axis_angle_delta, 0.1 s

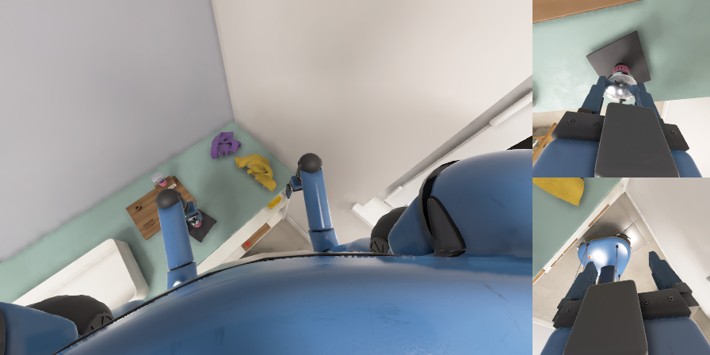R 392 -241 157, 0 0 -100, 0 -100 0, 94. L 403 241 99, -1 -1 -100, 19 -98 1, 54. Base. Camera 94 -16 889, 48 -12 -87, -24 -97 0

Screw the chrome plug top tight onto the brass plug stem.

right position: 0.0 0.0 0.0
left position: 0.0 0.1 0.0; rotation: 0.01 -0.02 -1.00 27.5; gripper: 4.6
base: 0.0 0.0 0.0
